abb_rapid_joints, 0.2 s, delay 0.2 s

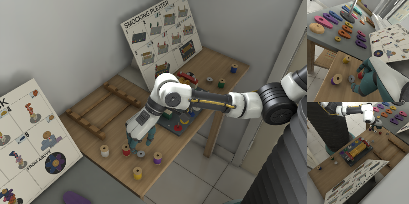R joints 22 0 80 22 -72 -38, 543 -162 54, 0 0 -100, 80 60 0, 23, tips 15 21 124, 15 73 125, 7 44 74, -10 40 66, -22 39 60. Torso joints 408. Base. Camera 538 357 789, -4 -70 -71, -100 2 3
MoveAbsJ [21.6,-0.4,80.4,22.2,-71.6,-38.4], vmax, fine, tool0;
g_MoveTo 23.1;
Set_thumb [14.6,20.5,124.1];
Set_index [15.2,73.4,125.2];
Set_middle [6.6,44.0,74.1];
Set_ring [-9.6,39.8,66.3];
Set_little [-21.5,39.2,60.0];
Set_torso [407.7];
Set_base [0.0,0.0,0.0];

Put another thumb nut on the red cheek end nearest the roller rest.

MoveAbsJ [21.5,-0.2,73.9,23.3,-65.5,-41.1], vmax, fine, tool0;
g_MoveTo 23.0;
Set_thumb [14.8,21.1,124.2];
Set_index [15.2,73.5,125.2];
Set_middle [6.6,44.3,73.5];
Set_ring [-9.6,39.8,66.2];
Set_little [-21.2,39.6,59.2];
Set_base [0.0,0.1,0.0];
